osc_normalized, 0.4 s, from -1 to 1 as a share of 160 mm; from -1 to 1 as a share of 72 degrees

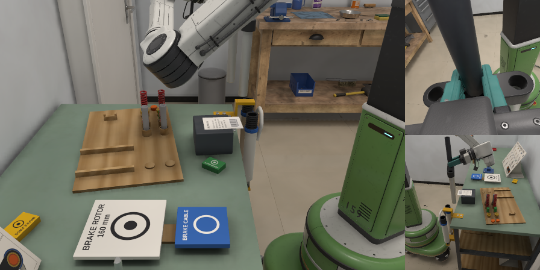R 290 -335 383, -92 17 -35, 18 98 0, 28. Base. Camera 840 590 558, -36 -79 -49, -91 42 0

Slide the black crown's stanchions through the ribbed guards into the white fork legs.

[-0.396, -0.147, -0.280, 0.002, 0.001, -0.166, 1.00, 0.000, 0.000, 0.000]
